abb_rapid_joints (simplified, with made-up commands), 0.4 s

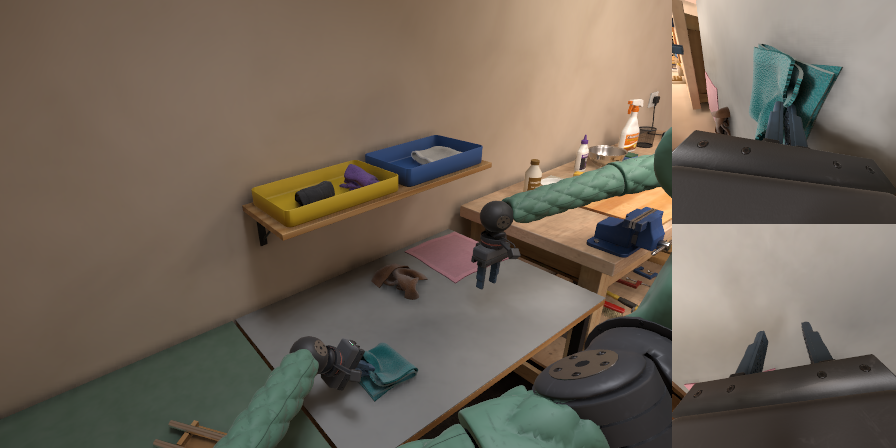R joints 94 63 -107 125 85 -74 62, 620 -279 113, 0 7 -100, 0 100 7, 48. L joints 54 62 -76 116 109 -46 30, 627 167 33, -4 -77 -64, 4 64 -77, 5. Torso joints 653. Camera -49 678 856, 75 -50 -43, -57 -82 -6
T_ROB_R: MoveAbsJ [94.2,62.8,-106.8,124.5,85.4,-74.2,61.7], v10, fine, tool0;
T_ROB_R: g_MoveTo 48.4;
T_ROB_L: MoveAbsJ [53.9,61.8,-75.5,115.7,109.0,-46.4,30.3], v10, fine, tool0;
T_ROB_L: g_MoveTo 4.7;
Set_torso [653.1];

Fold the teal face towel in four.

T_ROB_L: MoveAbsJ [53.6,62.3,-75.2,115.6,109.7,-46.9,29.5], v20, fine, tool0;
T_ROB_L: g_MoveTo 19.3;
